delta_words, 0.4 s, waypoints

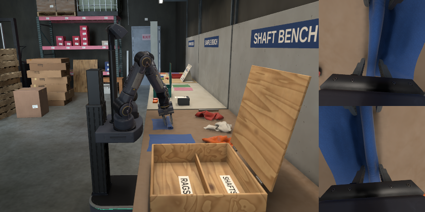R 62 549 1752, 20 98 -1, 98 -20 0, 40. L 62 548 1896, 20 98 1, -98 20 -2, 40. Base. Camera 1374, 0 23 97, 100 1 0

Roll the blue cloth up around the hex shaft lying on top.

R right 2 down 1 tipleft 27 L right 2 down 2 near 1 tipnear 1 tipleft 27 B500500500
